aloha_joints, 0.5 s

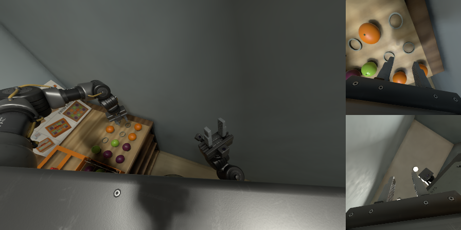R joints -21 -1 -8 129 -34 53 -6, 285 -109 482, 18 30 94, -56 82 -15, 40. L joints 70 45 -98 86 -68 -12 -16, 503 368 103, 0 0 -100, 58 -82 0, 46. Torso joints 897. Base. Camera 121 4 781, 56 3 -83, 5 -100 0
[1.228, 0.788, -1.703, 1.497, -1.178, -0.207, -0.272, 0.41, -0.360, -0.026, -0.145, 2.253, -0.600, 0.924, -0.100, 0.37, 0.897, 0.000, 0.000, 0.000]

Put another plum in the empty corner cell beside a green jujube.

[1.228, 0.795, -1.702, 1.513, -1.179, -0.214, -0.264, 0.41, -0.366, -0.024, -0.146, 2.259, -0.601, 0.926, -0.103, 0.37, 0.897, -0.052, 0.001, -0.026]
